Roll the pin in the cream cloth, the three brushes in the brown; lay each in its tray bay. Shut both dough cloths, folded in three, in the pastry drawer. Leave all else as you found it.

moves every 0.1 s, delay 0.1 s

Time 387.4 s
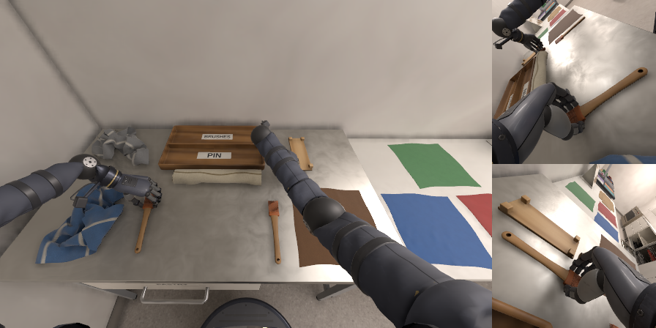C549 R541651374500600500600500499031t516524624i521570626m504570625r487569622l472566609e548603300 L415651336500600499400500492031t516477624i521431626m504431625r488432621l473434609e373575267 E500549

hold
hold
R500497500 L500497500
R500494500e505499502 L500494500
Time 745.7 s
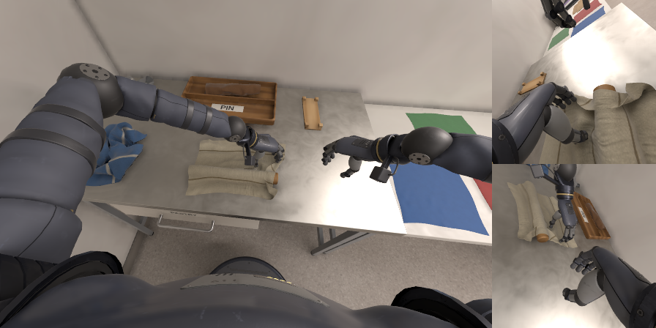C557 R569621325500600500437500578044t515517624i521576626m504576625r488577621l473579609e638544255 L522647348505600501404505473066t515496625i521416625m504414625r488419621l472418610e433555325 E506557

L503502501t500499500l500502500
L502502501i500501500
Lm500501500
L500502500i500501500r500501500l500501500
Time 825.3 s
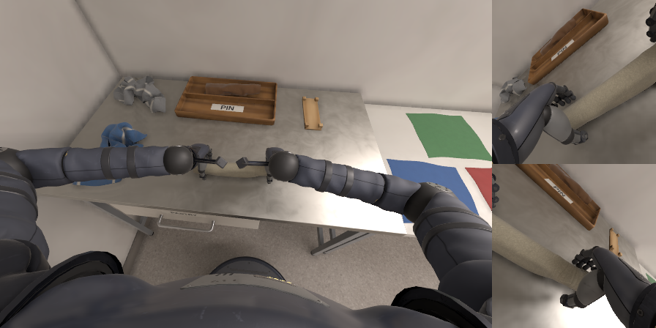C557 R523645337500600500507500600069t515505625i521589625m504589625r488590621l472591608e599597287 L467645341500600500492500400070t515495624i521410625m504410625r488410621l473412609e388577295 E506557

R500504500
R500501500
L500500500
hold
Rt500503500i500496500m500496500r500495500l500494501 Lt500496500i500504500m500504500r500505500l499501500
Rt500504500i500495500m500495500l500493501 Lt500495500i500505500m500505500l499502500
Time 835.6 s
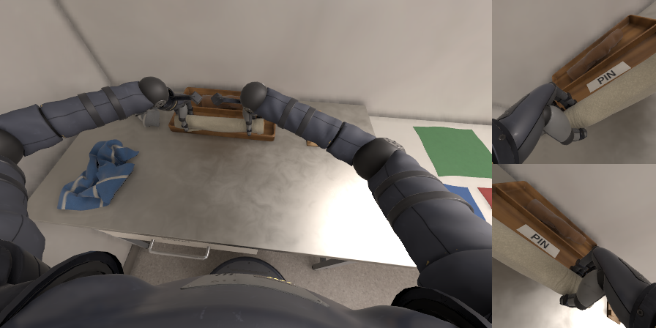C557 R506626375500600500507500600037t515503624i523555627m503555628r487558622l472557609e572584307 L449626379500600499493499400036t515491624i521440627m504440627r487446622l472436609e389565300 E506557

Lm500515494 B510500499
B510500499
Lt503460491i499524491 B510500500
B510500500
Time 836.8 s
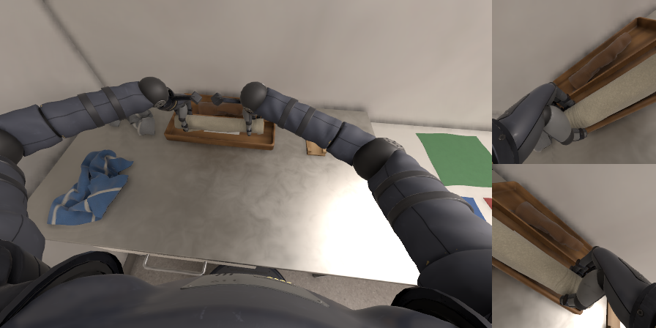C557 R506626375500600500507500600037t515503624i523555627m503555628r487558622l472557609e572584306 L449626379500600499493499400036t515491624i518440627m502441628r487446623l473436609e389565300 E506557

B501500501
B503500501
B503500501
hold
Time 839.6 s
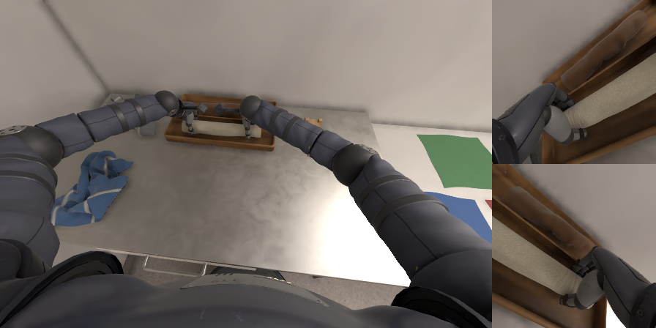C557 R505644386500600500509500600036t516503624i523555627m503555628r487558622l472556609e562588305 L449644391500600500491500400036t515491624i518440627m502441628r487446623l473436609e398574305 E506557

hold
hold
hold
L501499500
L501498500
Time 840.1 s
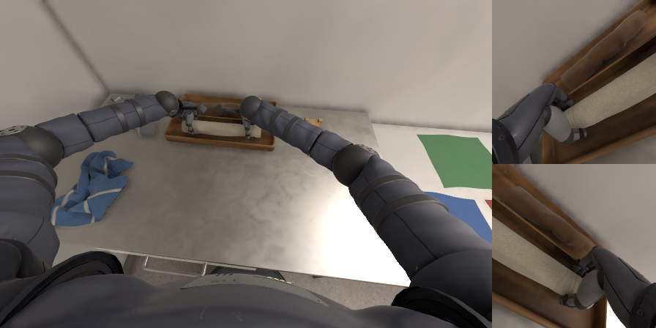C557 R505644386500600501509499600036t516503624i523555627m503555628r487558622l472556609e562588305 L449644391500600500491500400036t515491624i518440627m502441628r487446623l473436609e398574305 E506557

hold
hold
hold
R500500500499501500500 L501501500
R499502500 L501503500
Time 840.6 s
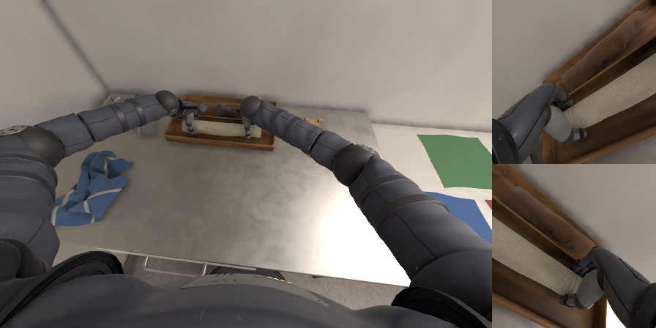C557 R505644386500600501509499600036t516503624i523555627m503555628r487558622l472556609e562588305 L449643391500600500491500400036t515491624i518440627m502441628r487446623l473436609e398574305 E506557

R499502500 L500504500
R499502500 L500503500
hold
hold
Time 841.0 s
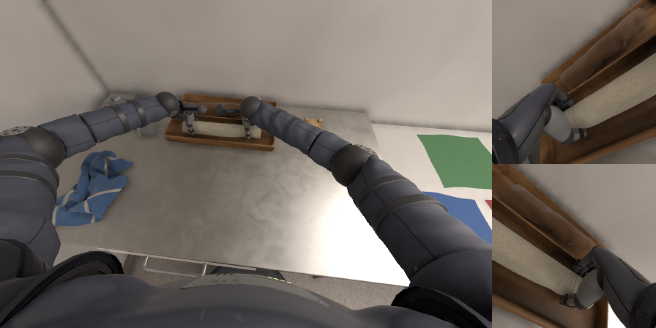C557 R505645386500600500509500600037t515503624i523555627m503555628r487558622l472556609e561588305 L449645391500600500491500400036t515491624i518440627m502441628r487446623l473436609e398574305 E506557

R500500499
hold
hold
hold
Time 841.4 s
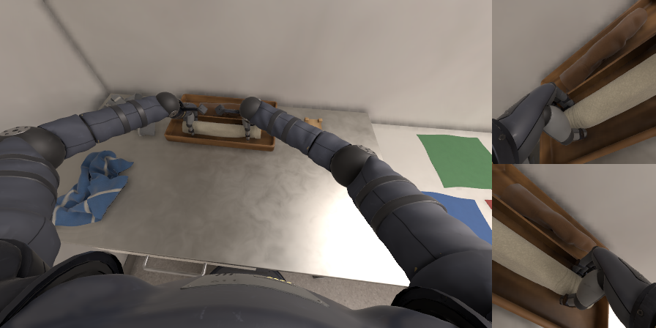C557 R505645386500600500509500600036t516503624i523555627m503555628r487558622l472556609e561588305 L449645391500600500491500400036t515491624i518440627m502441628r487446623l473436609e398574306 E506557

R500500500t501538494i497480492m501489494r501498499l500501501 L501501499499500500500t502465493i502521492m502511494r501503498l500499501
R500501500t501525498i498501499m500508499r500509500l497513503 Lt501478498i503501499m500493500r499489501l499490502
Rt500507500i501524500m500527498r500522500l498524502 Lt500497500i503480500m500480499r499473501l500478501
Rt502500500i503527499m501527498r500526499l500527499 Lt500505500i501470498m501477498r500468500l500478499
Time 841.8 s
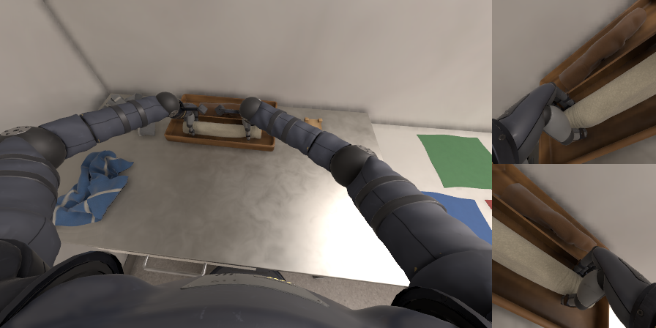C557 R505645386500600500509500600037t513505624i517558627m503557628r487561622l471560611e561588305 L449646391501600499491499400036t515490624i520438628m503439628r487444622l472433610e399575306 E506557

R500500500500500499500t501494500i502524497m501522497r501522499l503518497 Lt500510500i501476496m502482497r502479498l502487499
Ri501515498m501516498r501514499l502511497 Li500488497m501487498r502489498
Ri501506499m501517497r501511498 Lt500503500i500499499l501499500
R501500501m501516498r500505499 L499501500l500498499
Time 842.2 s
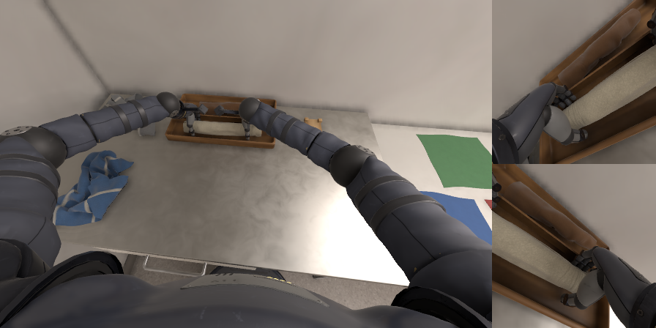C557 R505646386500600500509500600064t515506624i521587625m504582625r488588622l473586610e561588306 L449645391500600499491499400067t515495624i521410625m504415625r487413622l473411609e399575306 E506557

R500499500m500513498r500499500l500502499 L499500499t500499500
R501499499m500509499r499496501 L500500498t500499500
R501499499t500501500m500507500r499496501 L500500498
R501500499m500504501 L500500498m500501500
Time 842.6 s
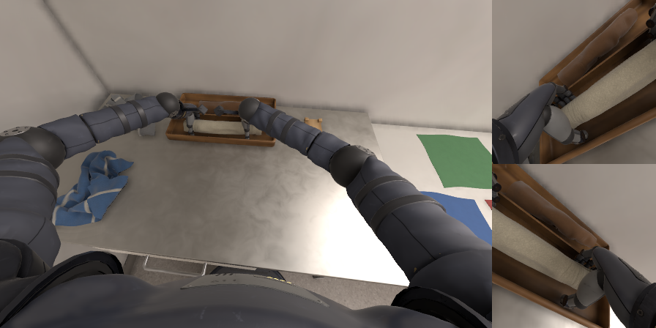C557 R504645386500600500509500600071t515505624i521589625m505593623r488591621l473589609e561589306 L449645391500600499491499400068t515495624i521412625m504411625r488411622l473413610e398575306 E506557

Rm499502501r500499500
R501500499m499500501 L500500499
Rm499498501 L500500498
R500501498m500496501 L500500498e499496501
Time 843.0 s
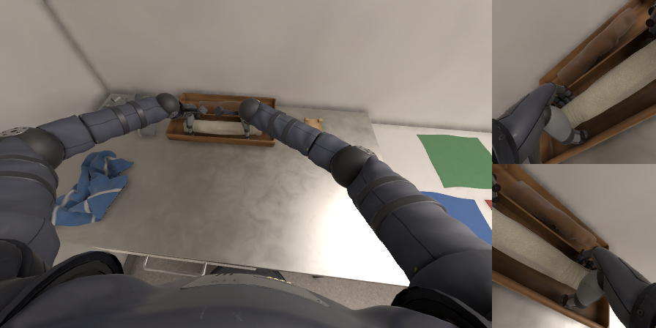C557 R504645385501600500509500600072t515505624i521589625m504596624r487589622l473588610e562589305 L449645390500600499491499400068t515495624i521412625m504412625r488411622l473413610e398574305 E506557

R500500498m500494501 L500500498
R500500498 L500500498t500501500
Rm500497500
Rt500499500
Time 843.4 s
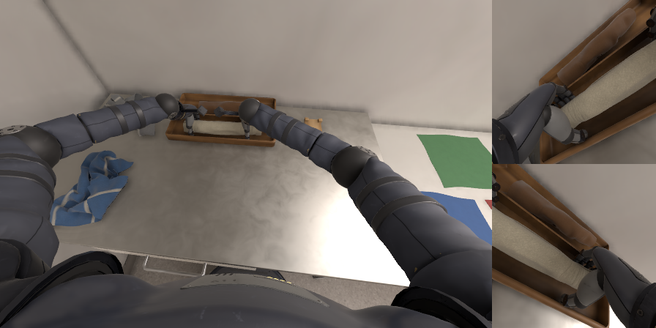C557 R504645384501600500509500600068t515506624i521589625m504590625r487589621l473588610e562589305 L448645389500600499491499400067t515493624i521412625m504412625r488411622l473413610e397573305 E506557

Lt500502500
Rt500498501 Lt500503500
Rr500499500
Rt501498500
hold
R500500499 Lt500503499
R500499499 L500499499t500504499
R500493499e504495502 L500493498
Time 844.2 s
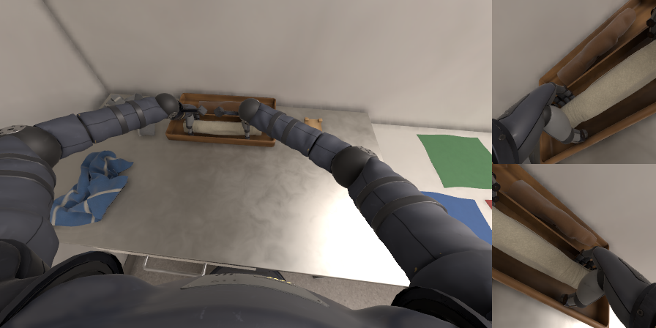C557 R504645384501600499509500600068t515506625i521589625m504589625r487589621l473588610e562589305 L448645389500600499491499400067t515494624i521412625m504412625r488411622l473413610e397573305 E506557

R500484499 L500485499501500500500
R501476499 L499476499
R501472499501500501500t500501500 L499471499501500500500t500500501
R501473499501499501500 L499473499t500498500
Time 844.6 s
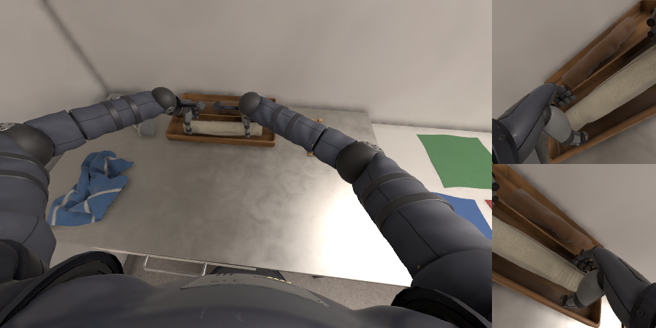C557 R505638384500600500509500600069t516504624i521589625m504589625r487589621l473588610e564586306 L448638389500600500491500400070t515497624i521412625m504412625r488411622l473413610e396571305 E506557

R503478497501498500500 L498478499t500498500
R505481494501497500500 L496481499t500498500
R507481491502497500500 L493482498
R511482488502497500500 L490482496
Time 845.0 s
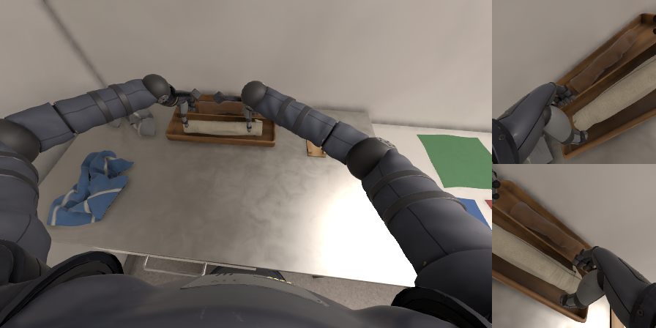C557 R506628382500600502506498600069t516505624i521589625m504589625r487589621l473588610e569584307 L447628388500600500491500400068t515495624i521412625m504412625r488411622l473413610e393567303 E506557

R514483484502497500500e526495497 L489483496500501500500
R517485481501497500500 L487484495
R520487478501496500500 L484485495
R522488476501496500500 L481488494
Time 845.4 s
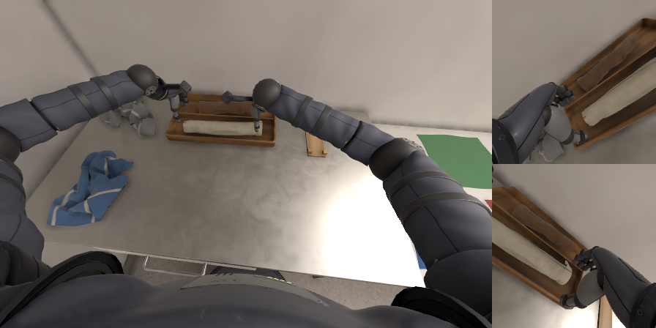C557 R513621375500600505501495600068t516505624i521589625m504589625r487589621l473588610e580582305 L441621386500600500490500400068t515495624i521412625m504412625r488411622l473413610e388564300 E506557

R524490473501497500500 L480490493
R526492471502497500500 L478492493e488491488
R527494470502497500500 L477493493500501500500
R523496474501497500500 L481496494
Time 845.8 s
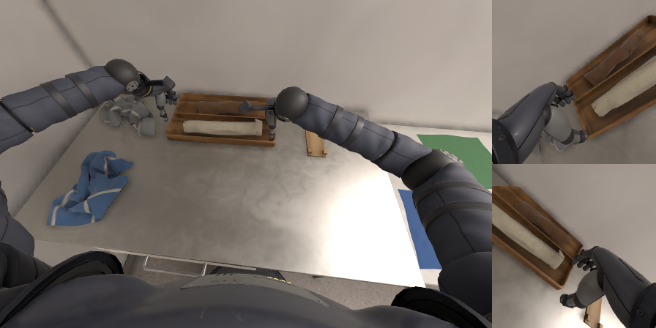C557 R524617363499600509496491600068t516505624i521589625m504589625r487589621l473588610e595583299 L432617384500600500490500401068t515495624i521412625m504412625r488411622l473413610e383560295 E506557

R517498481 L486498496
R509500490 L492500498
hold
hold
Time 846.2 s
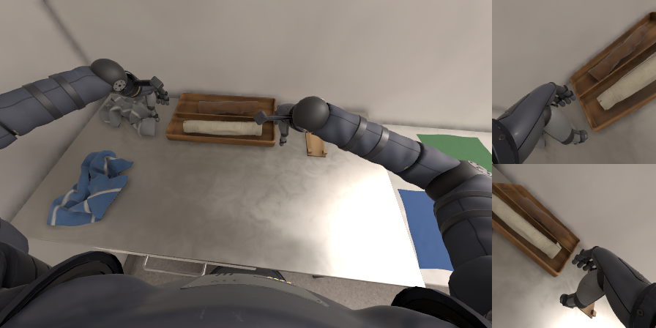C557 R530616356499600509494491599068t516505624i521589625m504589625r487589621l473588610e604583293 L427616382500600500489500401068t515495624i521412625m504412625r488411622l473413610e380559291 E506557

hold
L492501498501498500500t500495500i500505500m500504500r500504500l499501499
L483502496502497500500i500506500m500505500r500505500
L473503494504495500500t500495500i500506500m500505500r500505500
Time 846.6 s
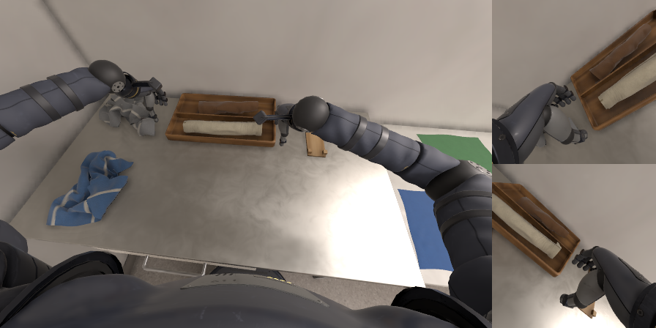C557 R530616356499600509494491599068t516505624i521589625m504589625r487589621l473588610e604583292 L424616381500600501491501400063t515492624i521414625m504414625r488413622l473415610e379559290 E506557

L466503493504494500500t500495500i500505500m500505500r500505500l499498499
L463504492504493500500t500498500i500502500m500500501r500504500l499501498
L463505492505493500500t501488499i500506500m500503500
L464505492505493500500t500497500i500502500m500501500l499500498
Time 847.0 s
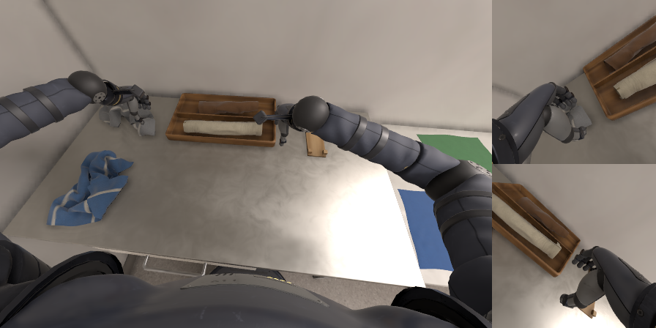C557 R530616356499600509494491599068t516505624i521589625m504589625r487589621l473588610e605583293 L410618379500600508501508400054t515487624i521420625m504418625r488419622l473418611e374558281 E506557

L464504492504493500500t500488499i500507500m500505500l500499499
L463504492504493501500t499504500i500498500m500501500
L464504493504494501500
L471503494504495500500
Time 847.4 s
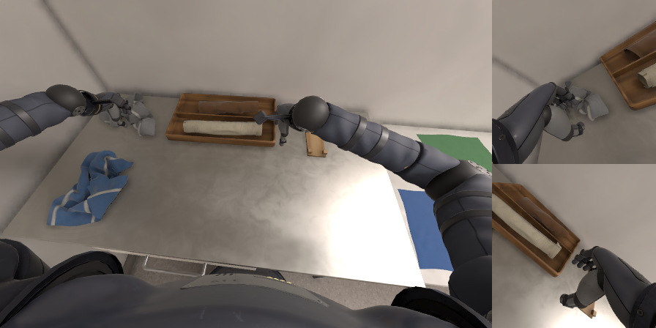C557 R530616356499600509494491599068t516505624i521589625m504589625r487589621l473588610e604583293 L393620376498599514511514402044t515481624i521423625m504421625r488420622l473418609e370557272 E506557

L480503496503496500500
L490501498
hold
hold
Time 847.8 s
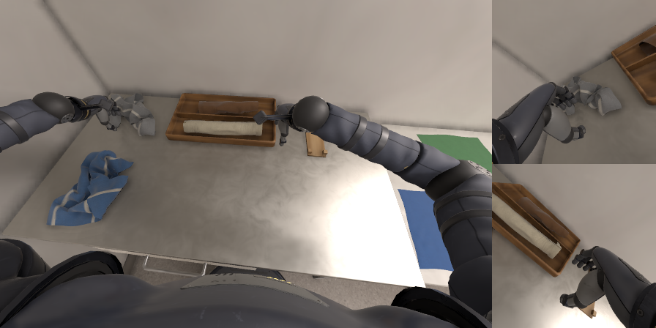C557 R530616356499600509494491599068t516505624i521589625m504589625r487589621l473588610e605583293 L386621374497598517515518403050t514485624i521421625m504420625r488420622l473418609e368556268 E506557

L501500500
R500500500
hold
E509497
E533487
E565474
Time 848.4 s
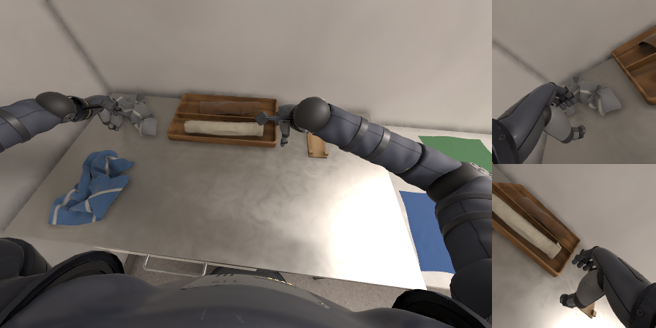C557 R532616355499600509496491600068t516505624i521589625m504589625r487589621l473588610e606583290 L389621376497598517513518402050t514485624i521421625m504420625r488420622l473418609e369556270 E507557

E589464
E595462
E579468
E549480
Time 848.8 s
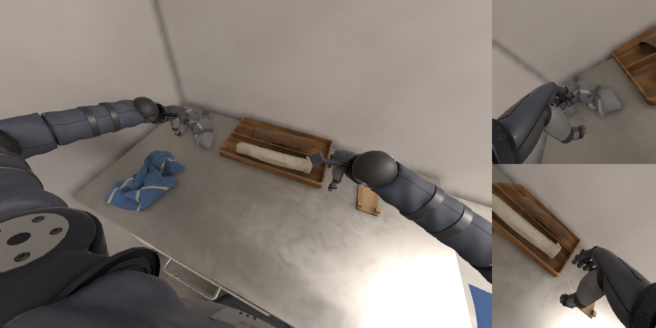C549 R573619335502600509531491595068t516505624i521589625m504589625r487589621l473588610e619586248 L447624405504598517478518404050t514485624i521421625m504420625r488420622l473418609e391559313 E527549

hold
hold
hold
hold
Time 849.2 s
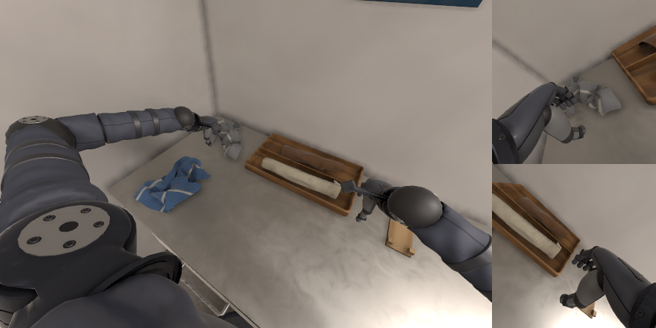C546 R586620325503600508543491590068t516505624i521589625m504589625r487589621l473588610e620587233 L468625410506598517466518407050t514485624i521421625m504420625r488420622l473418609e401560325 E534546

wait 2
L508501500499497500500t501494500i500506500m500506500r500506500l500507500
L516503499498495500500t501496500i500505500m500505500l500506500
L525506499497492501500t501492500m500502500r500506500l500505500e518505515
L530509499496490501500t500498500i500502500m500503500l500503500
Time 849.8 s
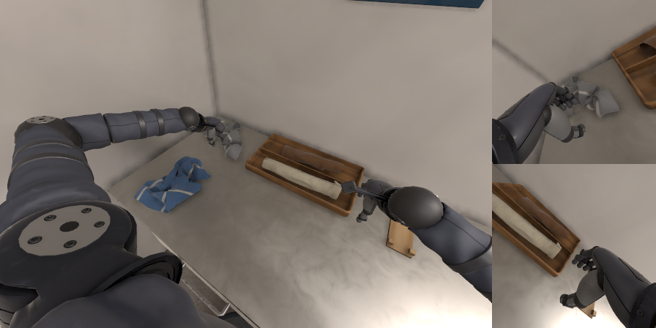C546 R586619325504600508543491590068t516505624i521589625m504589625r487589621l473588610e621587233 L472625410505599515470516406042t515482624i521425625m504425625r488424622l473423609e404561327 E534546

L529510500495490501500t500497500i500504500m500505500r500505500l500506500
L525513500495489501500t500497500i500504500r500505500l500505500
L522514500496489500500i500504500m500504500
L518516499496490501500t500497500i500503500
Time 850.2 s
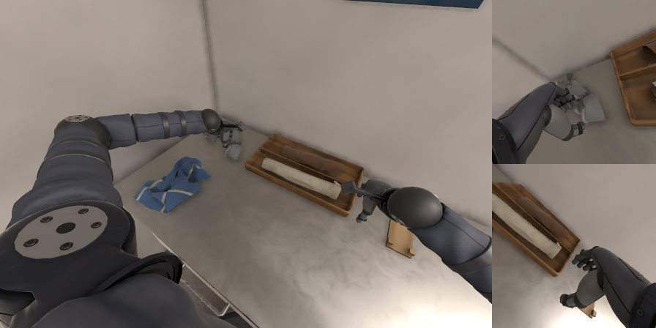C546 R586620325503600508543491590068t516505624i521589625m504589625r487589621l473588610e620587233 L484630409502600509485509402034t515478624i521429625m504429625r488430622l473428609e414565335 E534546

L513517500495490501500t500492498i500504499m500503499
L509518500495490501500t500499500i500501500m500501500
L505519500497492501500t500494499i500503500m500502500
L502520500498495500500t500503502i500499501m500500501
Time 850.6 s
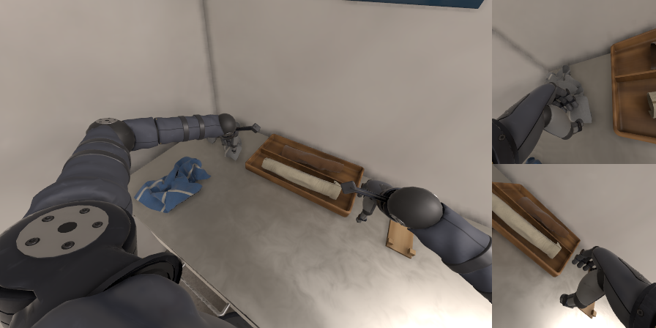C546 R586620325504600508543491590068t516505624i521589625m504589625r487589621l473588610e620587233 L490638409500600502501502400025t515472623i521433625m504432625r488431622l473429609e424570339 E534546

L500518500t500495500i500502500m500501500r500505500l500505500
L500514499500499500500t500503501i500498500m500499500r499500500l500500501
L499507500i500499500r500499500l500499500
L500502500
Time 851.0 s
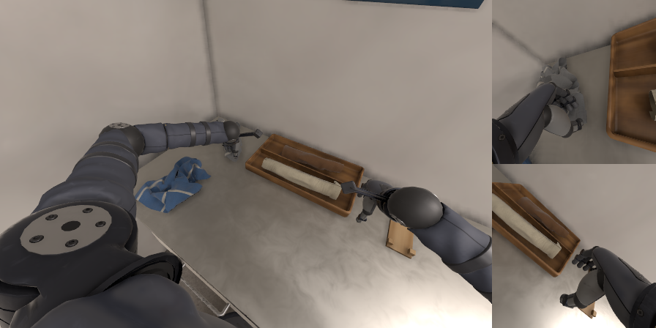C546 R586620325504600508543491590068t516505624i521589625m504589625r487589621l473588610e620587233 L491646409500600500506500400023t515471624i521433625m504433625r488434622l472432609e428574340 E534546

Lr500499500
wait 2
L500501500
L500503500
L501505500
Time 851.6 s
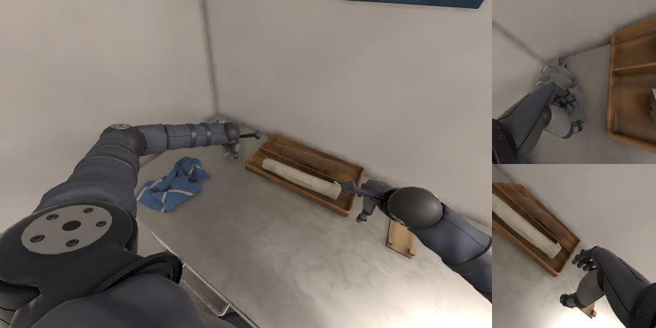C546 R586620325503600508543491590068t516505624i521589625m504589625r487589621l473588610e620587233 L490646409500600500506500400027t515474624i521432625m504432625r487431622l472429609e428574340 E534546

L500506500500501500500
L500506500
L500506500
L500505499
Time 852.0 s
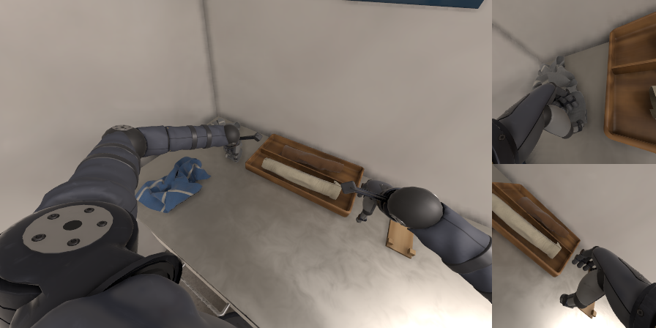C546 R586620325503600508543491590068t516505624i521589625m504589625r487589621l473588610e620587233 L491649409500600500505500400027t515474624i521432625m504432625r487431622l472429609e428575340 E534546

L500504500
L500502500
L500501500
Lm499500500
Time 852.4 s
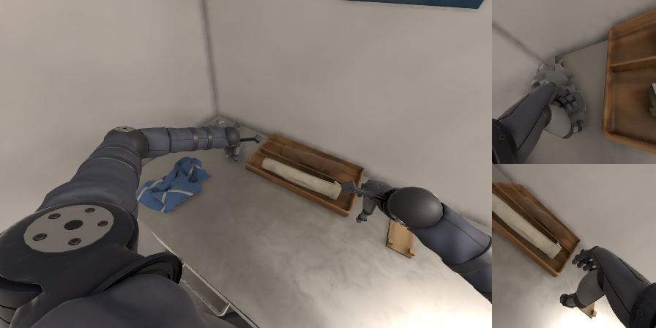C546 R586620325503600508543491590068t516505624i521589625m504589625r487589621l473588610e620587233 L491651409500600500505500400027t515474624i521432625m504432625r487431622l472429609e429576340 E534546

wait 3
L500501500
L500502500
L500502500m501499501
L500502500
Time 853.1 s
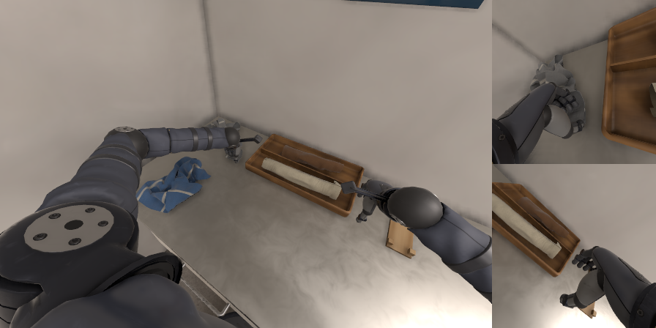C546 R586620325503600508543491590068t516505624i521589625m504589625r487589621l473588610e620587233 L491651409500600500505500400027t515474625i521432625m503432625r487431622l472429609e429576340 E534546

L500502500
L500503499
hold
L500504500
hold
L500504499
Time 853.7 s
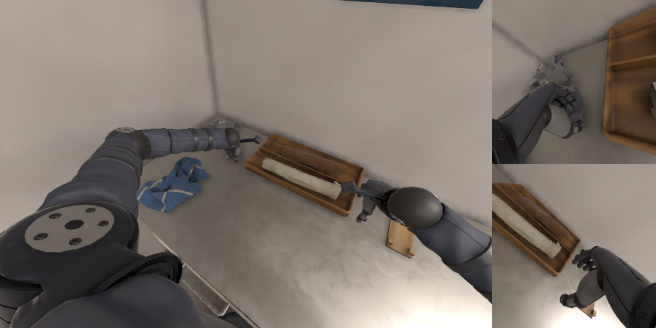C546 R586620325503600508543491590068t516505624i521589625m504589625r487589621l473588610e620587233 L491652410500600501505501400027t515474625i521432625m504432625r487432622l472429609e429576340 E534546

L500505499
Lt499501500r500499500
Lm500498501
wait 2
Li500499501m499497501
Lt500495500i500504501m500504501r500505500l500505500
L499505500i500505500m500504500
L499505501t500495500i500507500m500505500r500505500l500505500
L499505501t500495500i500507500m500505500r500505500l500505500
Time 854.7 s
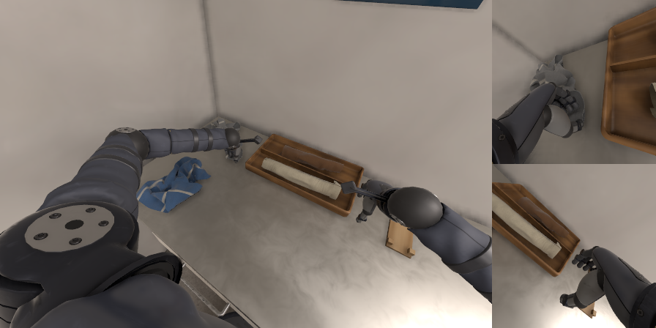C546 R586620325503600508543491590068t516505624i521589625m504589625r487589621l473588610e620587234 L491652410500600501505501400021t515472625i521435626m504435625r487435622l472433609e429577340 E534546

L500505501t500495500i500506500m500505500r500505500l500505500
L500506501t500495500i500507499m500505500r500505500l500505500
L500505501t500494500i500507500m500505500r500505500l500505500
L500505501t500494500i500506500m500505500r500505500l500505500
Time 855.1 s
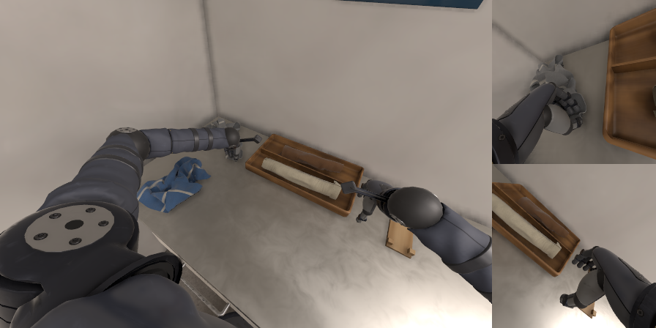C546 R586620325503600508543491590068t516505624i521589625m504589625r487589621l473588610e620587234 L491652411500600501505501400010t515467625i521443626m504441625r487440622l472439609e430577340 E534546

Lt500493499i500506499m500505500r500505500l500505500
L499506501t500493499i500507498m500505500r500505500l501505500
L499505502t500492499m500505500r500506500l501505500
Lt500493499m500505500r500506500l500505500
